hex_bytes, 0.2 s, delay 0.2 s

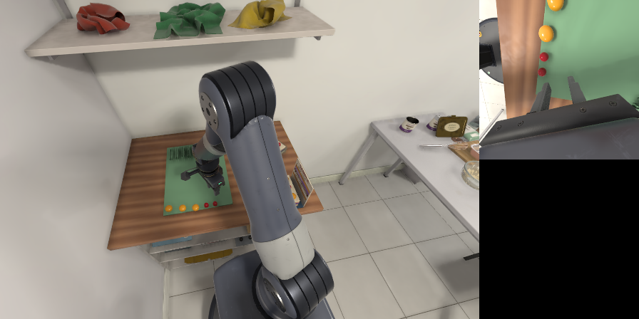R -104 680 420, 0 100 1, -64 -1 76, 36. Base. Head -16 50. Camera 741, 0 77 64, 100 0 0

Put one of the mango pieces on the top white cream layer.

95E803862800800800AC7800800800800800
